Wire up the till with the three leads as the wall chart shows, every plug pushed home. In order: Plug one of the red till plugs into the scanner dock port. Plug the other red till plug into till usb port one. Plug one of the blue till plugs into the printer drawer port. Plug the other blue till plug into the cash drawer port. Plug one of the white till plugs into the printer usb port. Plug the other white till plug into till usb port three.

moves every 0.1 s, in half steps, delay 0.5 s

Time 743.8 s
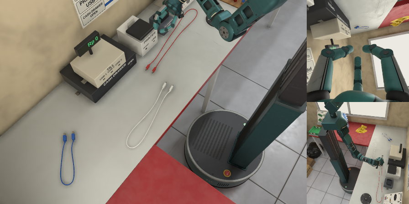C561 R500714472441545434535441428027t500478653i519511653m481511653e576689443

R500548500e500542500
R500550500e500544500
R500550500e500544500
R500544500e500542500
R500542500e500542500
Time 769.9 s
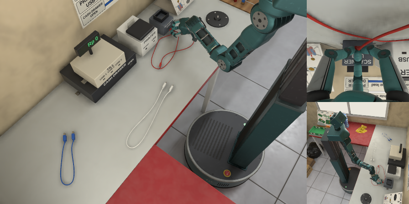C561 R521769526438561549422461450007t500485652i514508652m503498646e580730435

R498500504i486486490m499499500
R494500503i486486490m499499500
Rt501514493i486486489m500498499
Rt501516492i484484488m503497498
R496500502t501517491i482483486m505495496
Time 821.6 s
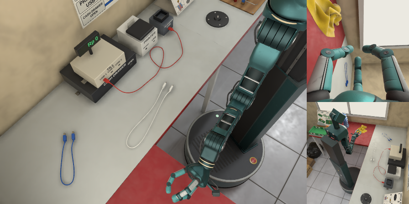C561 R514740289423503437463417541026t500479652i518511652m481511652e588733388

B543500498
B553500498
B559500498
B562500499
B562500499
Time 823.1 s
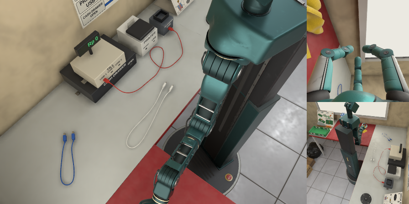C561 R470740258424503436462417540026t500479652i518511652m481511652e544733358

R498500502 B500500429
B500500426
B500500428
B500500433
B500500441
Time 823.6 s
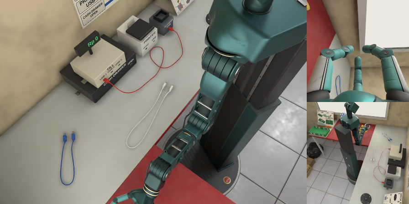C561 R457740271416503446468416545026t500479652i518511652m481511652e542733360

B500500452
B500500467
R502498498 B500500483
hold
R502500496
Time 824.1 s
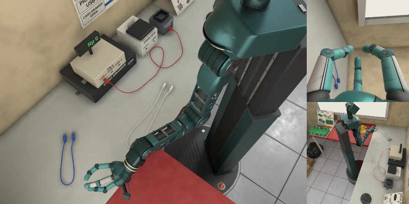C561 R433740303405503469481417552026t500479652i518511652m481511652e538733367

hold
hold
hold
hold
R500510500e500512500
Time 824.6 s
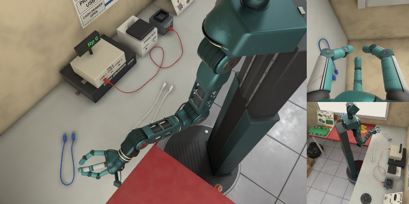C561 R428740315403503477485417553026t500479652i518511652m481511652e537733370

R500528500e500528500
R500544500e500540500
R500552500e500544500
R500552500e500544500
R500544500e500542500
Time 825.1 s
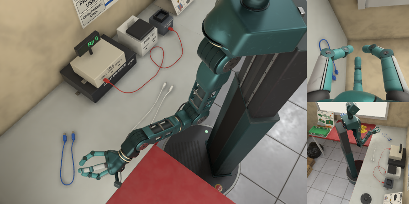C561 R428740314403503477485417553026t500479652i518511652m481511652e538733370

R500532500e498542500
Re498528498
hold
hold
hold
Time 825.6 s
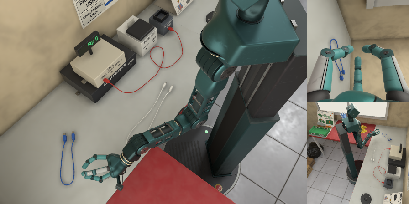C561 R428752314403503477485416553026t500479652i518511652m481511652e538742370

hold
R497500506496508498500
R493498513491518495500
R488496517487526493500
R486496522483530492500
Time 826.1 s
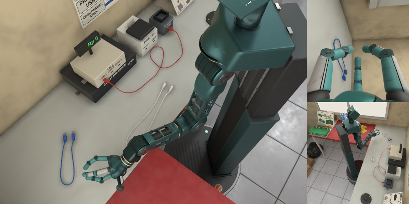C561 R428755314403503477485416553026t500479652i518511652m481511652e537748370

R484496522483532492500
R485496524483534492500
R485496524483534492500
R485496524483534490500
R483494524483534490500
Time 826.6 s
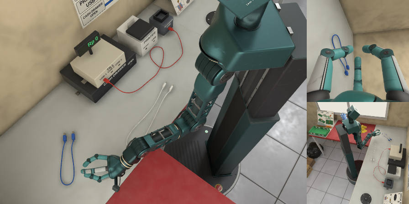C561 R426754317401505491490421561026t500479652i518511652m481511652e537748369

R483494524483534492500
R483496524483534492500
R485494524483532492500
R485494524483532490500
R483494526483534490500
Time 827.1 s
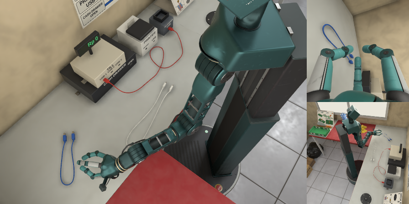C561 R422753325403514519505432573026t500479652i518511652m481511652e532747365

R481494526483534492500
R483496524483534492500
R483496524481534492500
R483494524481532492500
R483494526483532490500
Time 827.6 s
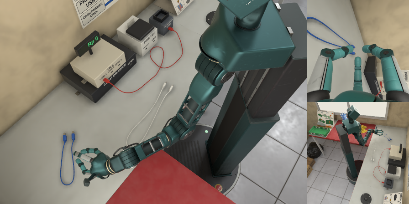C561 R418752332414526544523443579026t500479652i518511652m481511652e524744359

R481494526483534490500
R481494526483534492500
R481494526483532492500
R483496526483532492500
R483496526483534490500
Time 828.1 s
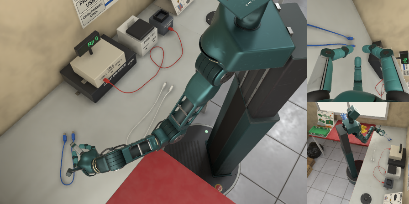C561 R414752338431539561542453578026t500479652i518511652m481511652e514739353

R481498526483534490500
R479498527483532492500
R481500526483532492500
R483504526483532492500
R487514524487522493500
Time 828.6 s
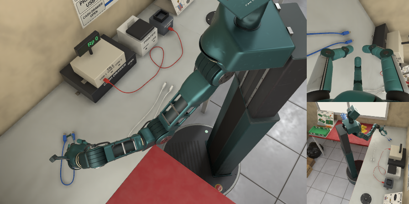C561 R410751346455554571561460569026t500479652i518511652m481511652e501731349

R490520517492512497500
R495514509
hold
hold
R493518507
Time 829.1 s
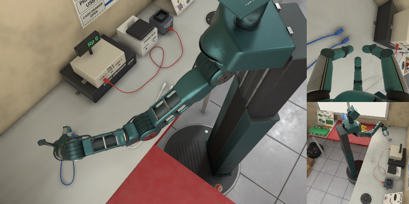C561 R406751353482568571576464553026t500479652i518511652m481511652e488720348

R486540516
R480554522
R478560523500498500500
R480566520
R486566516500498500500
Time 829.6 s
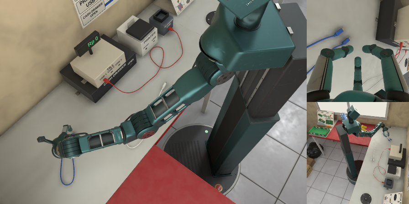C561 R405754355487571569579465551026t500479652i518511652m481511652e486718350

R491550509
R496532502
R500514498
Rm500500501
Rt500497501
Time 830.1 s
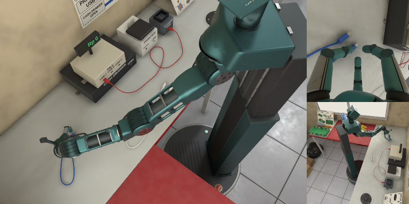C561 R400770360487571570578464551026t500479652i518511652m481511652e483716352

Rt500500501i498499500m501499501
Rt500502501i496498500m504498500
Rt500503501
Rt500503501i496498500m504498500
Rt500503501i496498500m504498500
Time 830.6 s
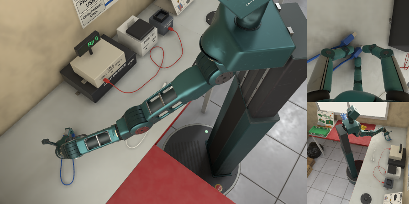C561 R399775361486571570578465551025t500480651i518511652m482511652e481713352

Rt500504500i496498500m504498500
Rt500499500i496498500m500500499
Ri496498500m500500499
Ri496498500
Rt500503499i496498498m505497498
Rt500507498i493496496m509495497
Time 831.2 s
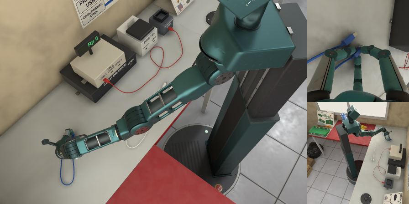C561 R399775361486571569578465551016t500485652i514508652m486508653e481713352

hold
Ri493496496m508496497
Rt500506497i492495495m508495495
Rt500507497i491495495m509495495
R500502502t500508496i491495495m511494494
R500494500t500509496i490494495m512493494
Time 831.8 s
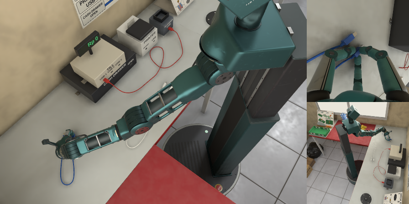C561 R399775361486570570578465551012t500486652i511506653m487508652e481713352

R504484502500498500500t500510495i490494494m513493493
R517480504500490500500t500511495m514492492
R533480506502482500500t500509495i497498498m512493493
R544482511502476500500t500511495i496498498m513492492
R552488514502470502500t500512494i495497498m515490491
R552494518504468502500t500513493i494496496m516489489
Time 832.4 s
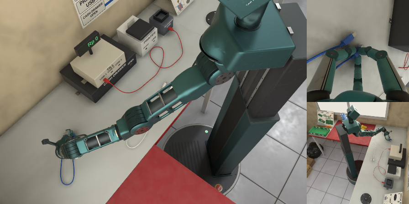C561 R399774361486570570578464551009t500486652i508505651m487507652e481713352

R553500520504466500500m516489489
R549500521504464500500i494497496m516489489
R547500521502464502500i495497497m516489489
R545500523502466502500m516488489
R543502523504466502500m516488489
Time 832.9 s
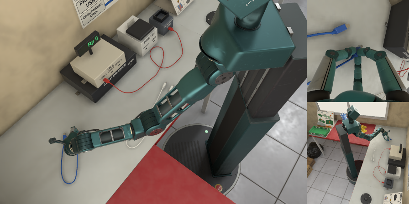C561 R407770363474570566568465564006t500486652i506503650m488507652e496730358

R539502524504466502500m515488490
R531502529502466502500t499512494i497498499m514489491
R526502531502466502500t499511495i499499500m512489492
R523504530502464502500t499510495i500500501m511490492
R519504528502464504500t499510495m511489492
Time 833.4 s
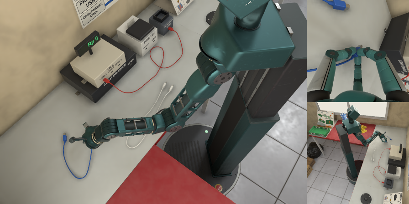C561 R419770368452568556545464582006t500486652i505503650m488507652e516743367

R515504526502466504500t499510494m511489492
R509504527502466504500t499511494i500500499m511489492
R499506528502464502500t499511494m511489492
R481510526500466502500t499511495m511489492
R456516523500470502500t499511495i499499500m511489492
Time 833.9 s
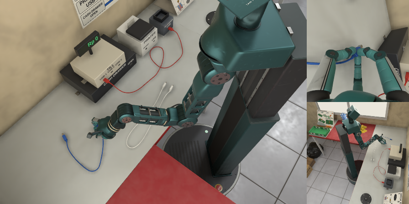C561 R427770374436566539517462591007t500486652i506503650m488507652e530747374

R447520516500478502500t499511495m511489492
R461516508t499511494m512488491
R482512502t499513493i498499499m513487490
R494504501502500500500t499512493m513487490
Rt499511494i499499499m512488491
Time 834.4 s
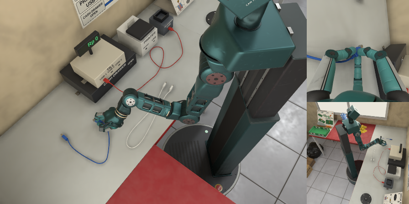C561 R428771381424563517489461592007t500486652i507504650m488507652e532747378

Rt499510495m510489493
Rt499510495i499499500m511489492
Rt500506497m507493496
Rt500501499i499500500m501499499
R500502500t500499500i501500500m499500500
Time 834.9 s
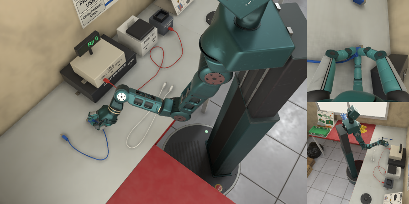C561 R420775383422562510480461590007t500487652i507504650m488507652e524746380

Rt500499500i502501500m499501500
Rt500498500m499501500
Rt500498500i503502500m498501500
Rt500494500i508505501m495503500
Rt500493500i509505501m495503500
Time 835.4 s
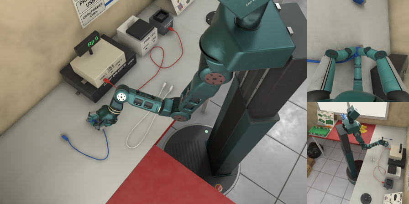C561 R420775383422562510480460590008t500486652i507504651m487507652e524746380

Rt500492500
Rt500493501i504503501
R500498500t500494502
R500488500t500496502
R500472500t500502500i495497498m506497498
R498450500t500510497i489494495m512493495
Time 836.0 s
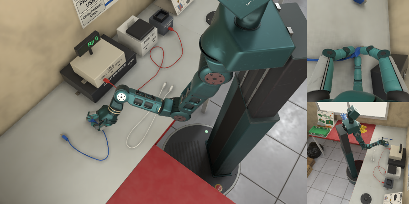C561 R420775383422562510480460590020t500481651i514508651m483510652e524746380

R498448500t500514494i485491492m516491492
R500468500t500499501i505503502m496502502
hold
hold
hold
